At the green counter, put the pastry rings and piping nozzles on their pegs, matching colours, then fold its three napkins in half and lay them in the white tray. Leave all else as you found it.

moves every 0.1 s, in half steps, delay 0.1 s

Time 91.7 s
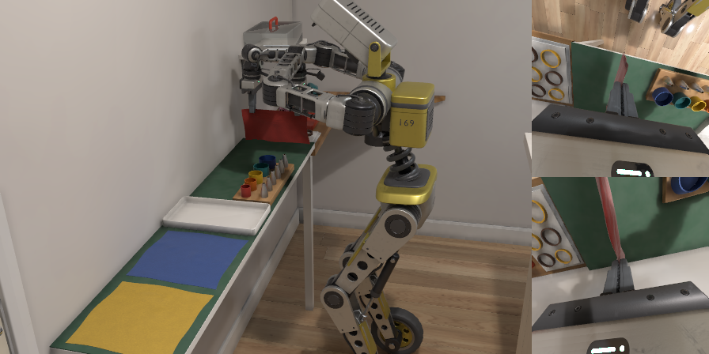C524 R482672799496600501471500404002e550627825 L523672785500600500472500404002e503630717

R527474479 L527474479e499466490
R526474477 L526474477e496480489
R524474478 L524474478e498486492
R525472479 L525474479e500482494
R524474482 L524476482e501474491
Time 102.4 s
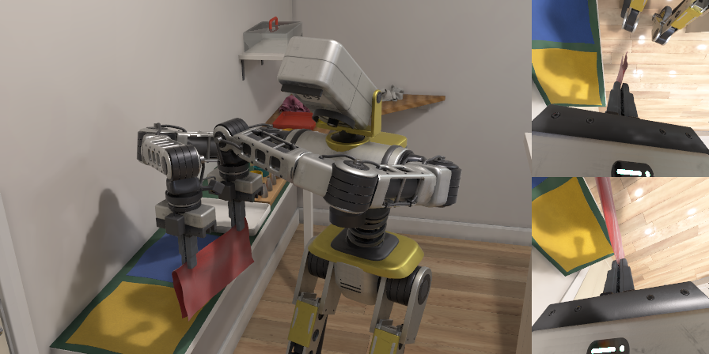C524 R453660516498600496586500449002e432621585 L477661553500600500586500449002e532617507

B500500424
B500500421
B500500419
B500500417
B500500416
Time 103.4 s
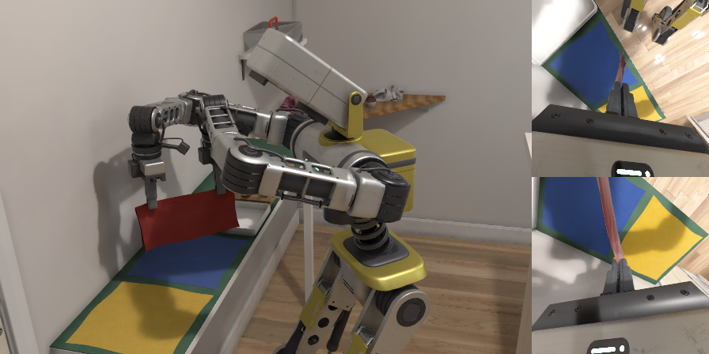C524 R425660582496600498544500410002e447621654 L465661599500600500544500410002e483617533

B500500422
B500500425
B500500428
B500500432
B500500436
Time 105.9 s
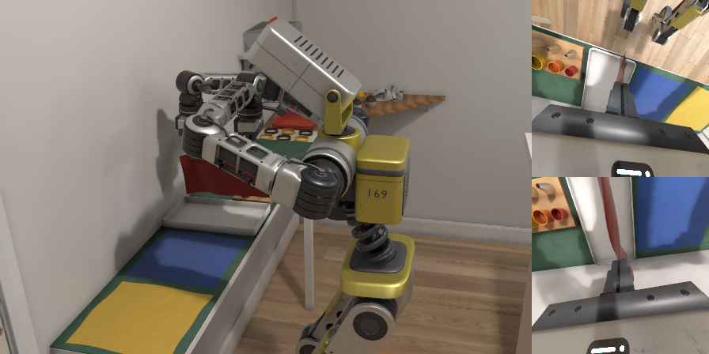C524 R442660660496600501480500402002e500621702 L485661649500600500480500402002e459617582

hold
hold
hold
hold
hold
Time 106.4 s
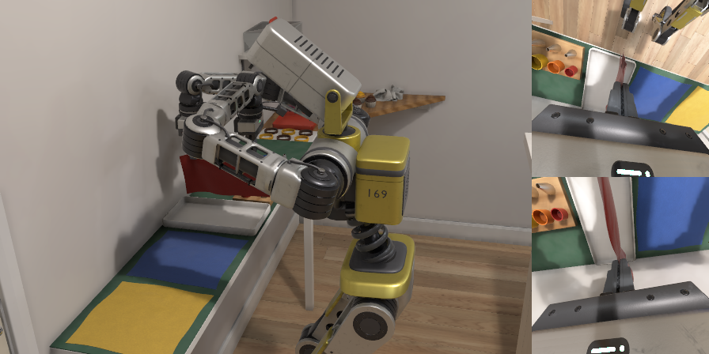C524 R442660660496600501480500402002e500621702 L485661649500600500480500402002e459617582

hold
hold
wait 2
R499506511502502499500 L499506509502502499500
R497514522506502498500 L496514520506502498500
R495522531508504498500 L495520529508502498500
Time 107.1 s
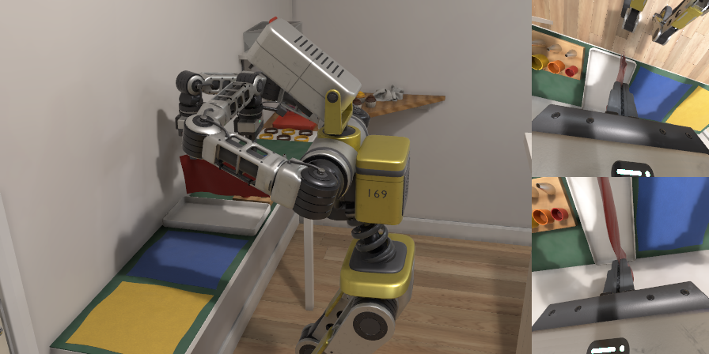C524 R442661660496600501480501402002e500622702 L485661650500600501479501402002e459617583

R495524537510504497500 L492524534510504499500
R494526540512504498500 L493526538512504498500
R494526540512504498500 L493526538511504496500
R494528542512504498500 L493526538511504496500
R494526542511504496500 L493526538512504498500
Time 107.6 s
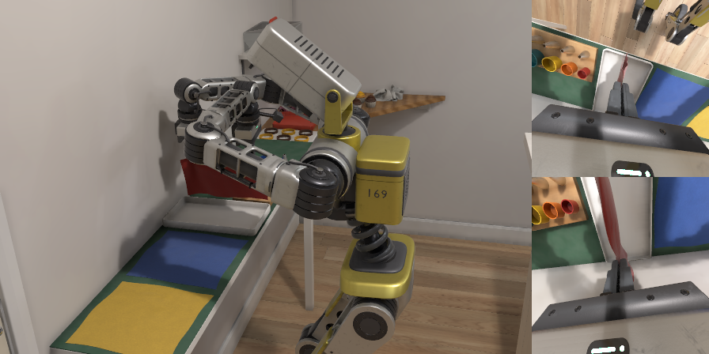C524 R441667670499599511476510403002e501624704 L483667659503600510476510403002e459622586

R494526542511506496500 L493526538512504498500
R494526540512506498500 L493526538511504496500
R493526538510504499500 L493526538511504496500
R494524535510504497500 L494524533510504499500
R496522528508502498500 L495522525508502499500
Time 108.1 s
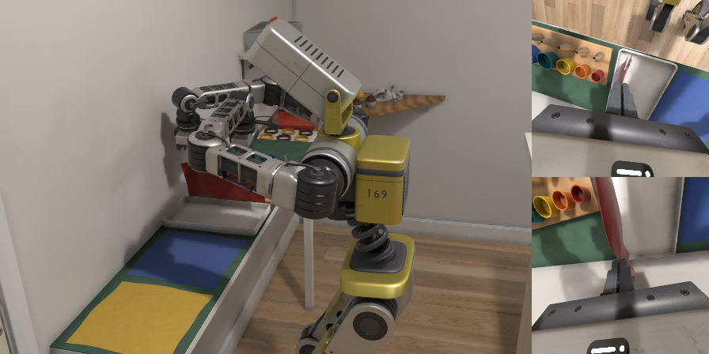C524 R439675681502598521473521406002e501626704 L481675669506598520473521406002e460629589

R497522518506502500500 L497520516506502498500
R499520509504502501500 L499520509504500499500
R501520504504500499500 L501520504504500499500
R501520502 L501520502504500499500
R499520498502500499500 L497522499
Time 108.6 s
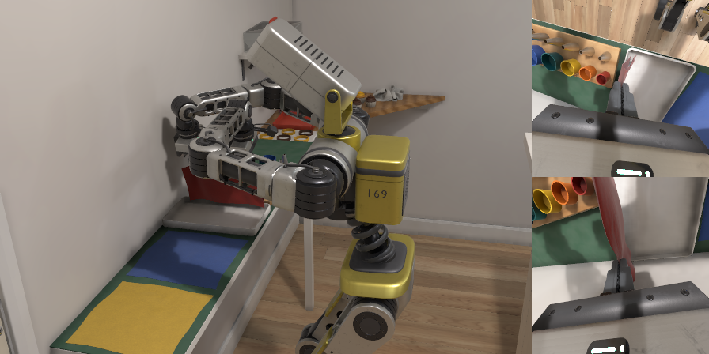C524 R439680686504596526471526408002e501628705 L481680673507597525472526407002e460633590

R498520492504500499500 L498520494504500499500
R496516489506500498500 L498516488506500498500e488502481
R496514487e488502487 L496514487506500498500e485502478
R496512487504500499500 L495512485506500498500e485512480
R495510485506500498500 L497512484e487508479
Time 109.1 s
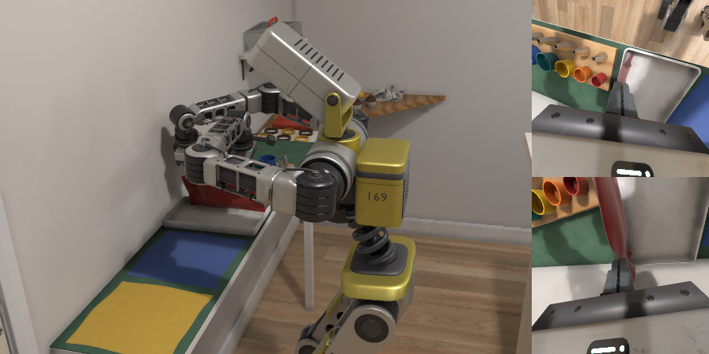C524 R438685684505596529472529409002e499631703 L480685672508596528473529408002e457636586

R496516482506500498500 L497514484504500499500e487512479
R495512485506500498500 L495510485506500498500e486514477
R495512485506500498500 L495512485506500498500e486508475
R498514486506500498500 L495514485506500498500e490510476
R496512487504500501500 L495512485506500498500
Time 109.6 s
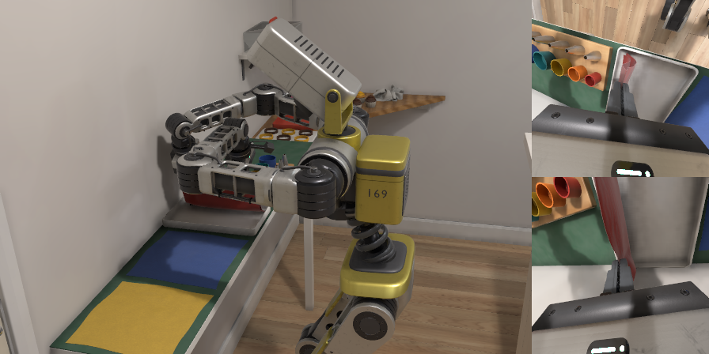C524 R437689680507594534472535410002e495631698 L479689667510594533473534410002e454639580

R495514485504500501500 L498514486506500498500
R495514485506500498500 L496514487506500498500
R496514487506502498500 L496514487506500498500
R496514487506502498500 L496514487504500499500
R498514488506500498500 L496514487504500499500
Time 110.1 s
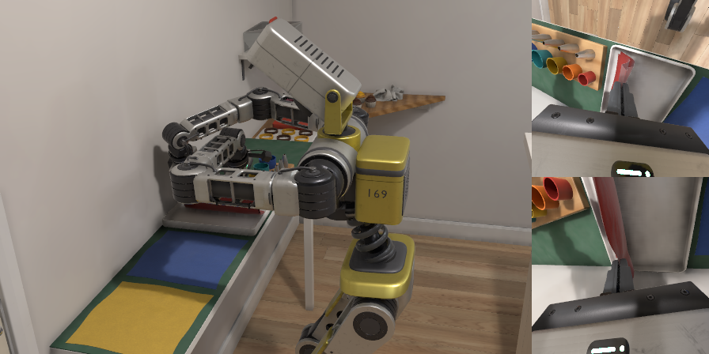C524 R436692676508592539472539412002e491633694 L478692663511592538474540412002e451642573

R496512489506498498500 L496514489506500498500
hold
R499502498
hold
hold
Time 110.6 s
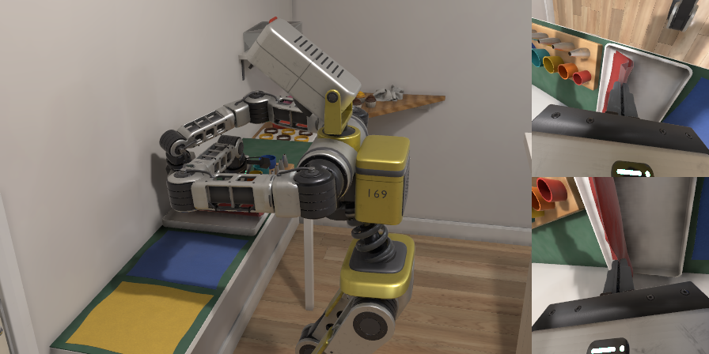C524 R435695674509590542473543414002e489634691 L477695661512590541474543413002e450644569

hold
R498506494502502499500 L498506494502500499500
R496514489504502499500 L496512489504500499500
R495516485506500498500 L495516485506500498500
R495516485506500498500 L496516487506500498500
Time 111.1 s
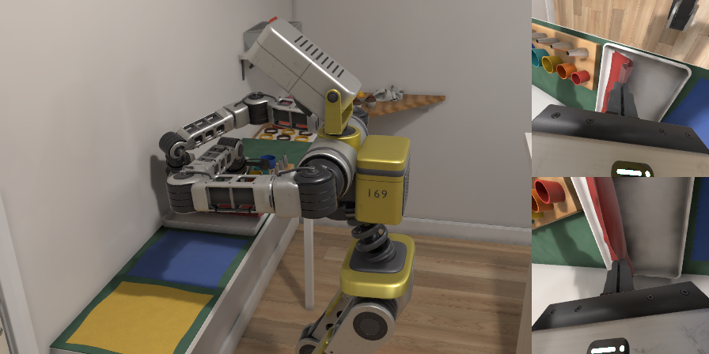C524 R435696673509590543472544414002e488635689 L476696660512590542475544414002e449646568

R496516487506500498500 L496516487506500498500
R496514487506500498500 L496516487506500498500
R496514487506500500500 L496516487
R496516487 L494516487504500499500
R496516487504500499500 L496516487506500498500
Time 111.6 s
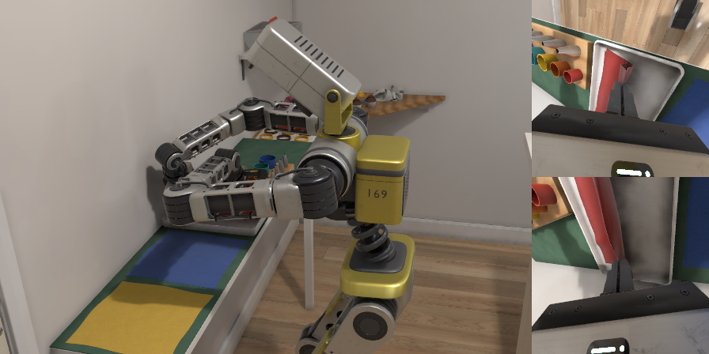C524 R434700669511587548473549417002e485637683 L475700656514587547475548416002e448649561

R494516487506500498500 L495516485506500498500
R496514487506500498500 L496514487506500498500
R496514487506500498500 L496514487506500498500
R496514487 L496514489
R496514489504500499500 L494514489504500499500
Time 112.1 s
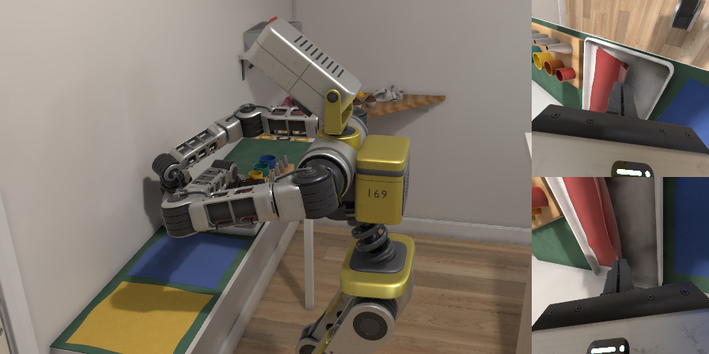C524 R432705665512585552474553419002e483640677 L474705653515585551476553419002e448654555

R497512490 L496512489
R496512489502500499500 L496512489504500499500
R496512489504500499500 L496512489
R497512490 L497512490502500499500
R498506494 L498506494
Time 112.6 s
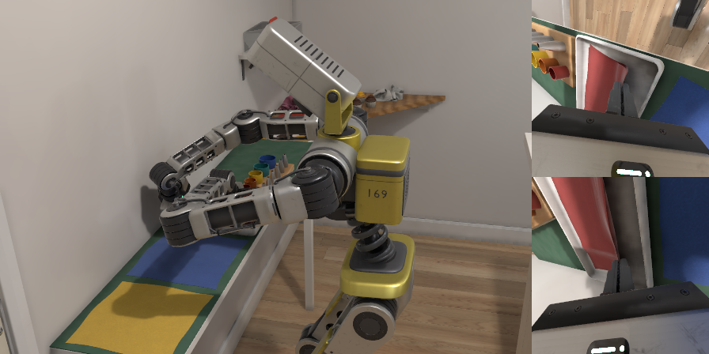C524 R431708662513583554474556421002e481643672 L473708650516583554477556420002e448656550

R499502498
hold
hold
R500500500500500500512 L500500500500500500512
hold
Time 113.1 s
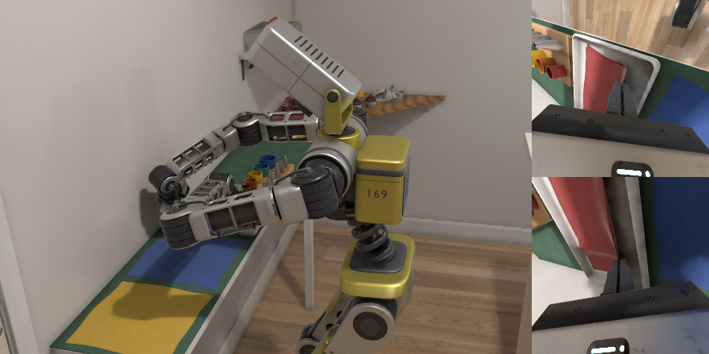C524 R431709661513583555474556421002e481644670 L473709649516583554477556421008e448657549

hold
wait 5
R498492494 L500492494
R498484488 L498484488
R497480484 L495480485e495482485
R496480482 L495480485
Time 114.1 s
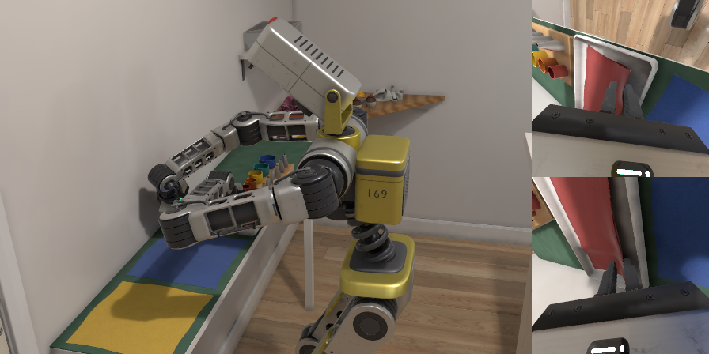C524 R431707660513583555474556421014e481643670 L473707648516583554477556421014e448656548

R497480484 L497480484
R497480484500500500503 L497480484500500500503
R495480485 L497480484
R495480483 L495482485500500500504
R496480480496500501500 L493482479496500501500
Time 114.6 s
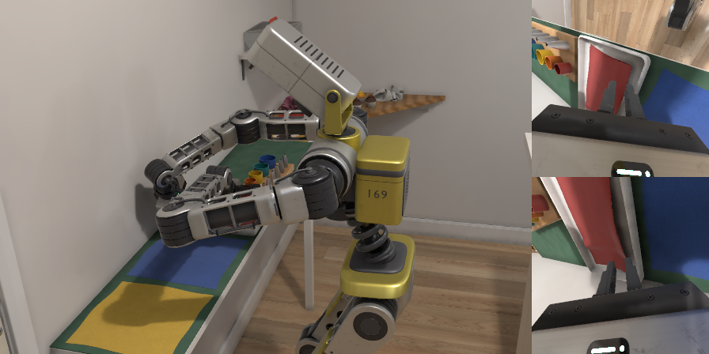C524 R430702656513583555474556421017e480641666 L472702643516583554477556421017e447652543

R494480475490500503509 L494478475490500503506
R491474465485500505500 L491474465485500505500
R486470456481500506506 L489470457481500506507
R485468452479498507500 L485468452478500505500
R487468452478498505506 L485468452477500505505
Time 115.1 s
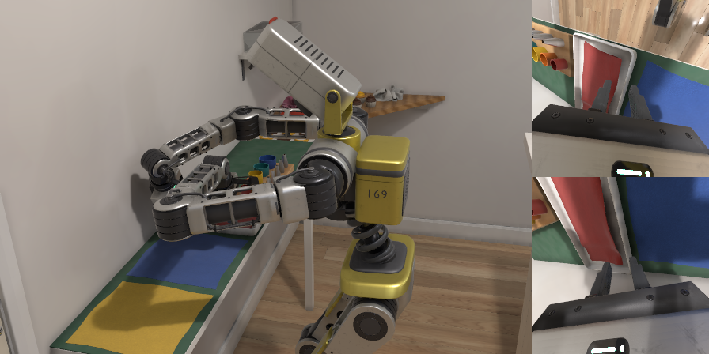C524 R427695647510588546472547416032e480637664 L469695635513588545475547416033e446645540

R488470456478500505500 L488470456479502507500e498456492
R487472460481500506500 L489474459481502506503
R490480470487500504500 L490480470484500503500
R493488479490498503500 L493486479490498501500
R496494489 L496492489494500502500
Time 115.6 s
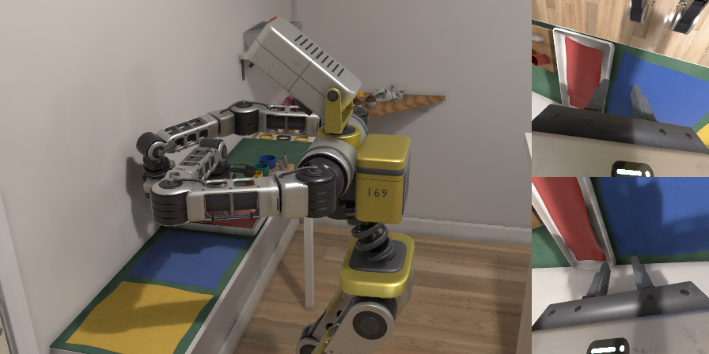C524 R424688636505595530471530409038e479633662 L466688624509595529472530409041e446636537

R499496496498500501503
L500500500500500500500
hold
hold
hold
R497510490494500502500 L496510489494500502500
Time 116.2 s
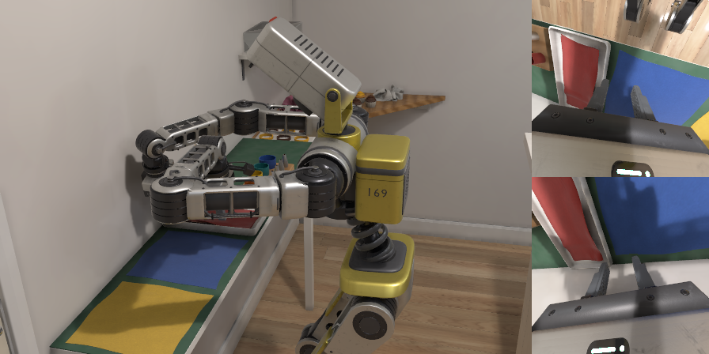C524 R424687635504596527472528408041e479633662 L465687622508596527473528408041e446635537

R493520477489500504504 L492522473489500504505
R490532461485500505500 L487532460483500505500
R487538452481500506507 L486538450479500507503
R486542450477498507500 L486542444477500505500
R486542450475498508500 L485542446477500505500
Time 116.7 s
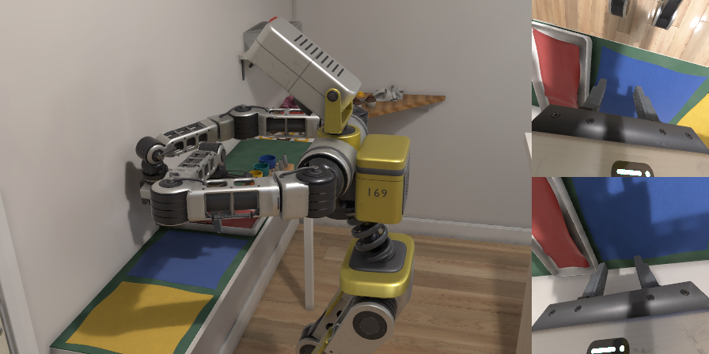C524 R421693627501599517471516406048e479637661 L463693614504599515472516405048e446635535

R489540459479500507500 L488542456481500506500
R491540471487500504500 L492540467487500504500e501504496
R495540483 L496540482492500502500
R498540492498500501503 L498538492
R497534499498500501500 L499534498
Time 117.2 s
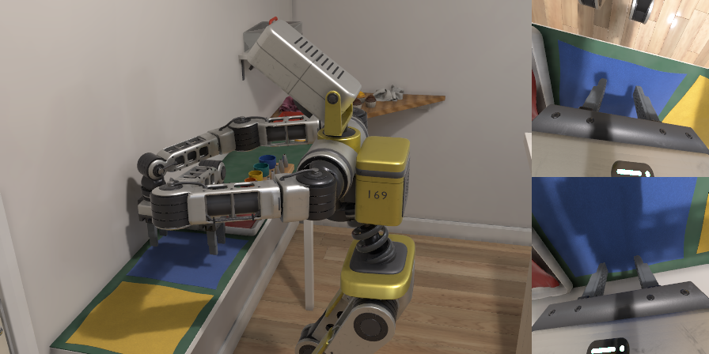C524 R419704618496600502471501404048e479645659 L460704604500600500472500404048e447637534

R500530500 L500530500
R500522500 L501522502
R500516500 L500516500
R500512500 L500512500
R500512500 L500512500
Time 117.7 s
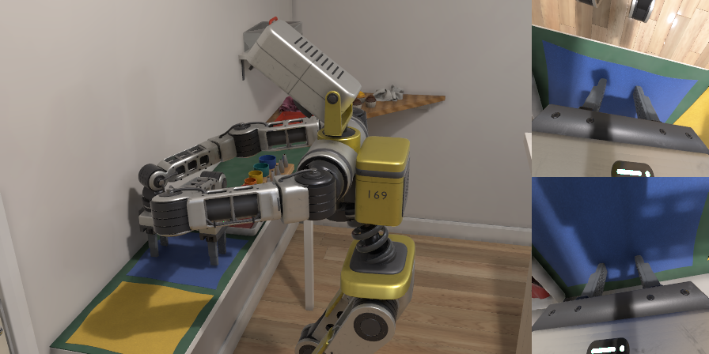C524 R418711618496600501471500404051e479648658 L460712604500600500471500404048e447641534

hold
hold
R500504500500500500496 L500504500500500500496
hold
R500504500500500500496
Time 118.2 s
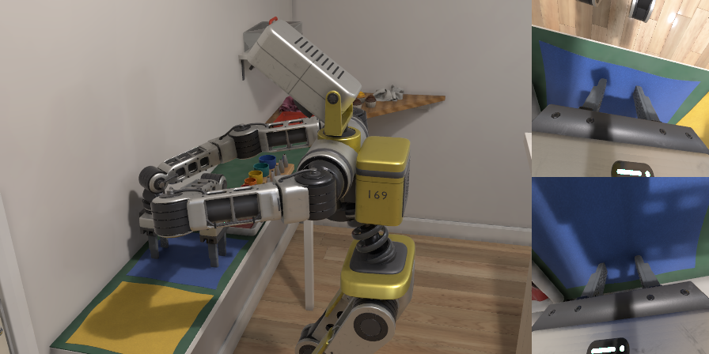C524 R418712618496600501471500404047e479649658 L460713604500600500471500404048e447642534

hold
R500504500500500500496 L499504498500500500496
hold
L500504500500500500497
hold
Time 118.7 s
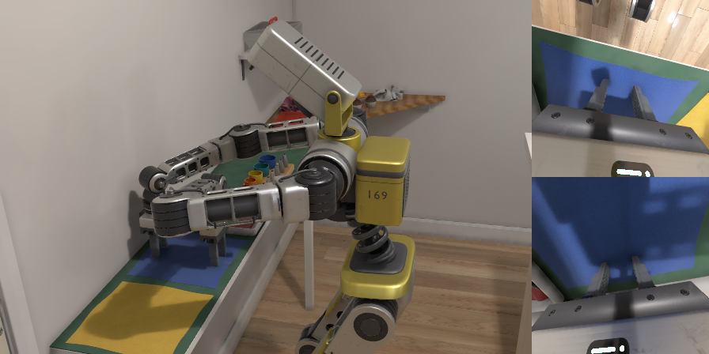C524 R418712618496600501471500404040e479649658 L460713604500600500471500404041e447642534

R500504500500500500496 L500504500500500500496
hold
R500504500499500498497
hold
R500504500500500500500
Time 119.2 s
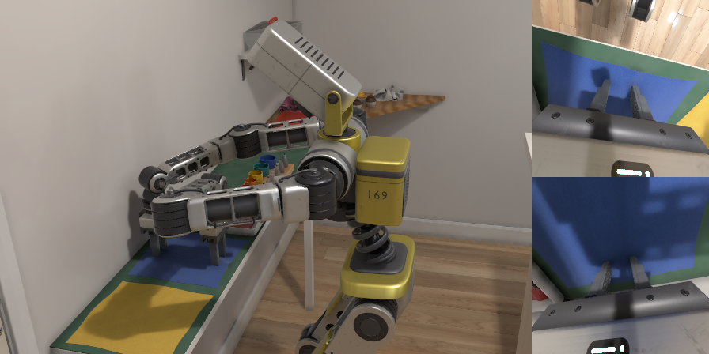C524 R418712618496600501472500404034e479649658 L460713604500600500471500404035e447642534

hold
R500504500500500500496 L500504500500500500496
hold
L500504500499500498497
hold
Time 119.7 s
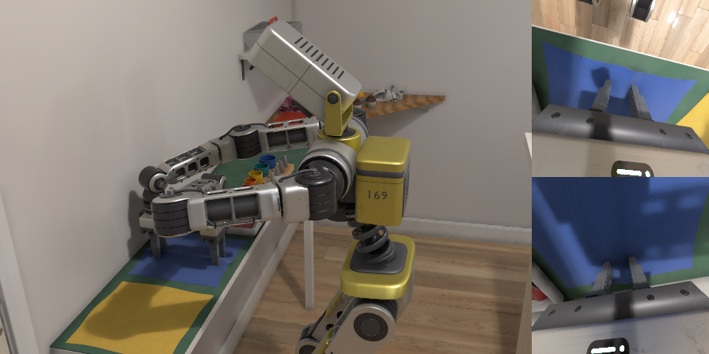C524 R418712618496600501472500404031e479649658 L460713604499600500471500404032e447642534

L499504498500500500500
hold
R500504500500500500496 L500504500500500500496
hold
R500504500500500500497 L500504500500500500497
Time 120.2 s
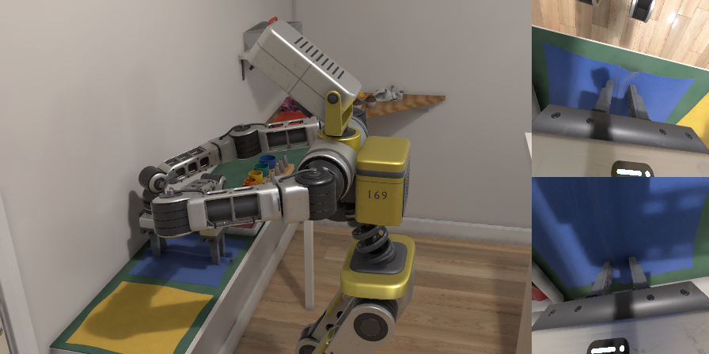C524 R418712618496600501472500404031e479649658 L460713604500600500471500404026e447642534

hold
hold
hold
R501504502500502500496 L500504500500500500496
hold
R500504500500500500497
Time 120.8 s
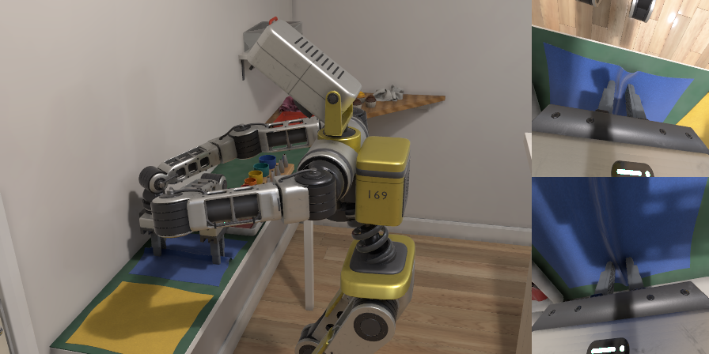C524 R418712617496600501471500404021e479649658 L460713604500600500471500404020e447642534

hold
R500504500500500500496 L499504498500500500496
hold
L500504500500500500497
hold
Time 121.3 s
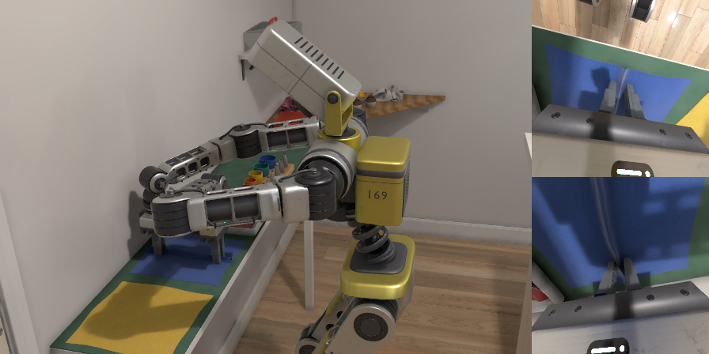C524 R419712618496600501471500404015e479649658 L460713604500600500471500404016e447642534

R500504500499500498496 L500504500500500500497
hold
R500504500500500500497 L499504498500500500497
hold
L500504500499500498503
